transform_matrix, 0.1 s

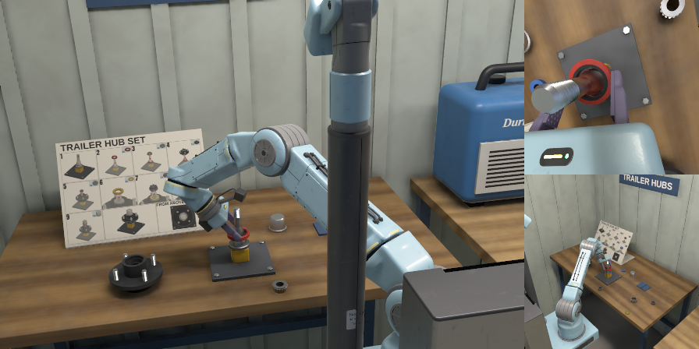R 556 277 97, -8 -62 -78, -99 13 0, 56. Base. Camera -688 386 791, 91 -13 -39, -16 -99 -4
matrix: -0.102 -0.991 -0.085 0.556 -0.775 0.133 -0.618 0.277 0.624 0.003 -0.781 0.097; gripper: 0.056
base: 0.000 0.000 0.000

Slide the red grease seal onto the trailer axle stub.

matrix: -0.103 -0.991 -0.083 0.556 -0.776 0.133 -0.616 0.276 0.622 0.001 -0.783 0.080; gripper: 0.047
